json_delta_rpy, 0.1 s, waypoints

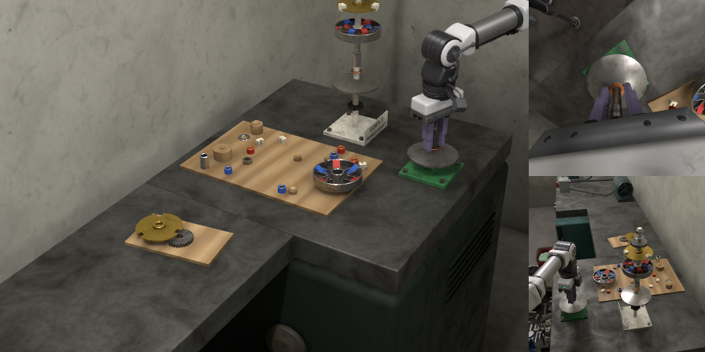R 574 -97 935, 0 -1 -100, 64 77 -1, 26. Base. Camera 463 1551 1856, 25 -81 -52, -96 -27 -3

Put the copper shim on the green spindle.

{"arm": {"position": {"x": 0.0, "y": 0.0, "z": -2.0}, "rotation": {"roll": 0.0, "pitch": -0.2, "yaw": 0.0}, "grip": 0.13}, "base": {"forward": -0.3, "left": 0.2, "turn_left": 0.0}}
